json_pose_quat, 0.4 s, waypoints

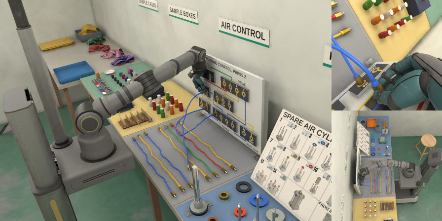R 641 123 187, 28 -33 -90, -1 94 -34, 6, tips 15 31 104, 20 50 105, 3 49 104. Base. Camera -79 -1129 881, 33 82 -48, 89 -43 -12
{"arm": {"position": [0.641, 0.123, 0.187], "rotation": [0.138, -0.029, 0.975, -0.171], "gripper": 0.006, "thumb": [0.015, 0.031, 0.104], "index": [0.020, 0.050, 0.105], "middle": [0.003, 0.049, 0.104]}, "base": [0.000, 0.000, 0.000]}

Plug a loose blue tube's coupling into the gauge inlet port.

{"arm": {"position": [0.641, 0.121, 0.185], "rotation": [0.139, -0.028, 0.975, -0.172], "gripper": 0.000, "thumb": [0.015, 0.032, 0.103]}}
